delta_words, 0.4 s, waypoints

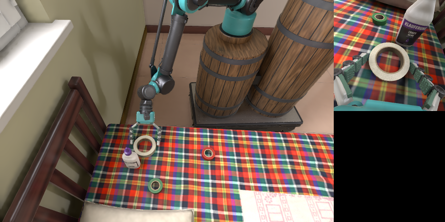R -121 832 417, -4 64 -77, -100 0 6, 116. Camera 851, -1 80 60, 100 2 0

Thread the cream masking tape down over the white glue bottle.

R near 9 tipaway 0 close 20
